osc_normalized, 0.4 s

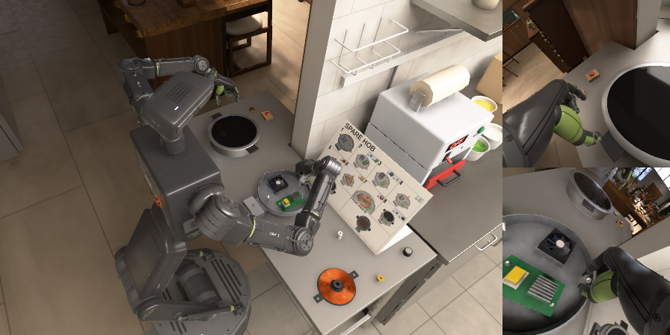R 500 -44 38, 1 2 -100, 0 100 2, 3, tips 16 35 124, 16 60 125, 6 45 63, -10 43 56, -22 42 51. L 443 464 113, -4 -19 -98, -98 19 1, 47, tips 15 -4 124, 15 -90 125, 6 -44 74, -10 -41 66, -21 -39 59. Base. Camera -174 -710 1205, 35 54 -76, 85 -52 2

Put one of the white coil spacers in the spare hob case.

[0.006, -0.002, -0.065, 0.000, 0.000, 0.000, 1.00, 0.000, 0.000, 0.000, 0.000, 0.000, 0.000, 0.000, 0.000, 0.000, 0.000, 0.000, 0.000, 0.000, 0.000, 0.000, 0.000, 0.000, 0.000, 0.000, 0.000, 0.000, 0.01, 0.000, 0.000, 0.000, 0.000, 0.000, 0.000, 0.000, 0.000, 0.000, 0.000, 0.000, 0.000, 0.000, 0.000, 0.000, 0.000, 0.000, 0.000]
